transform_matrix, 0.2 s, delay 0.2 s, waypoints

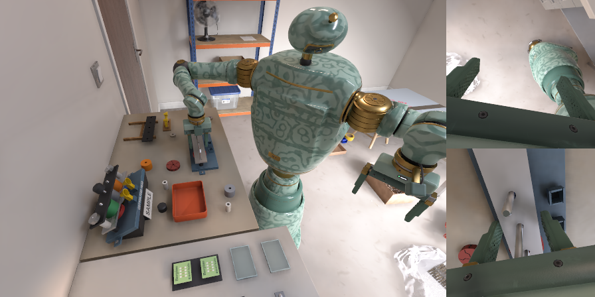R 355 -266 945, 1 1 -100, -82 57 0, 56. L 301 380 1087, 0 0 -100, 0 -100 0, 110. Base. Camera 824 312 1528, -57 -52 -63, -69 73 2
right matrix: -0.570 -0.821 0.011 0.355 -0.821 0.570 0.010 -0.266 -0.014 -0.003 -1.000 0.945; gripper: 0.056
left matrix: 1.000 0.001 -0.001 0.301 0.001 -1.000 0.000 0.380 -0.001 0.000 -1.000 1.087; gripper: 0.110
base: 0.000 0.000 0.000

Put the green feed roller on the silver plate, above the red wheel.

right matrix: -0.576 -0.817 0.012 0.356 -0.817 0.576 0.011 -0.266 -0.015 -0.003 -1.000 0.990
left matrix: 1.000 0.001 0.000 0.302 0.001 -1.000 0.000 0.380 0.000 0.000 -1.000 1.087
base: 0.000 0.000 0.001
